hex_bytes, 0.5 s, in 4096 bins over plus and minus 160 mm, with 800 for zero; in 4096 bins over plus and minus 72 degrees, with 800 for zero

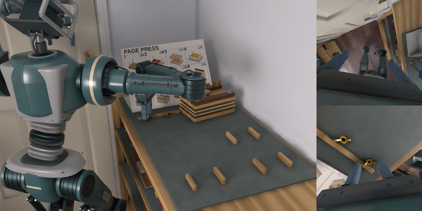R -76 667 1326, -1 100 0, -32 0 -95, 47. L -473 398 1566, 0 100 0, 96 0 -28, 110. Base. Camera 708, -2 43 90, 100 4 0

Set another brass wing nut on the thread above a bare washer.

80280983F7F2806800ADB800800800800800800000800800800
